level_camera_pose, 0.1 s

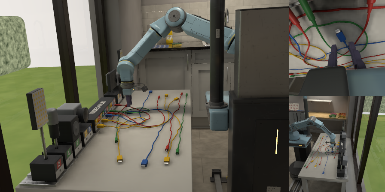R -103 413 1389, -1 100 0, 16 0 99, 28. Base. Camera 469, -2 26 97, 100 6 0
R474603597499600500516500599028 B500500500

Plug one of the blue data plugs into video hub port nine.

R474603597499600501514500599028
